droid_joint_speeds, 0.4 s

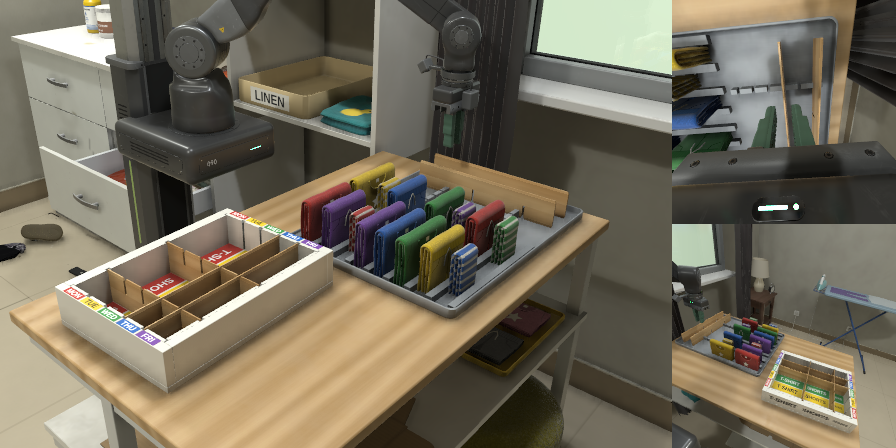R joints -33 51 73 0 56 33, 577 263 132, 0 0 -100, -1 100 0, 18. Torso joints 471. Base. Camera 1324 -944 638, -59 66 -45, 74 67 1

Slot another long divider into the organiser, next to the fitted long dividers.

[0.11, 0.26, -0.43, 0.00, 0.16, -0.11, 0.84, 0.000, 0.000, 0.000, 0.000]
